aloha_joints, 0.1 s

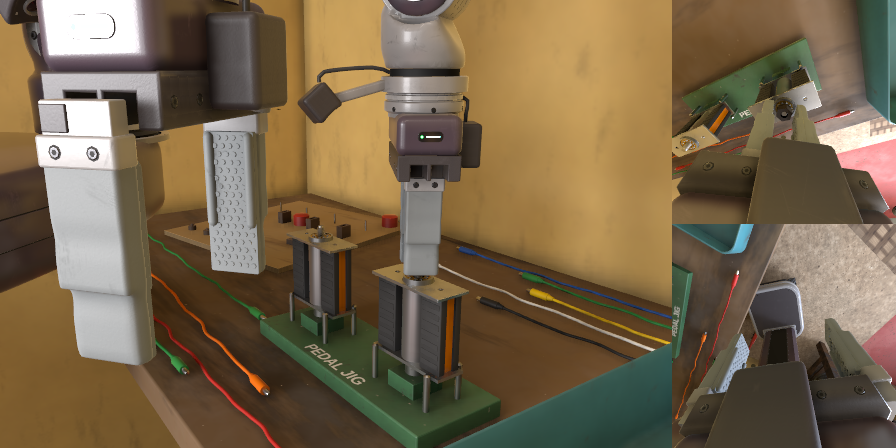R joints -16 -10 40 110 0 40 16, 331 -113 211, 0 0 -100, 0 -100 0, 94. L joints -6 13 31 106 0 30 22, 397 156 146, 0 0 -100, 27 -96 0, 25. Torso joints 760. Base. Camera 470 -338 304, -28 93 -25, 96 29 -1
[-0.100, 0.233, 0.539, 1.845, -0.003, 0.528, 0.375, 0.27, -0.272, -0.183, 0.706, 1.921, -0.001, 0.699, 0.273, 1.00, 0.760, 0.000, 0.000, 0.000]

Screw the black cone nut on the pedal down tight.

[-0.099, 0.231, 0.542, 1.847, 0.000, 0.521, 0.857, 0.27, -0.272, -0.183, 0.706, 1.921, -0.001, 0.699, 0.273, 1.00, 0.760, 0.000, 0.000, 0.000]
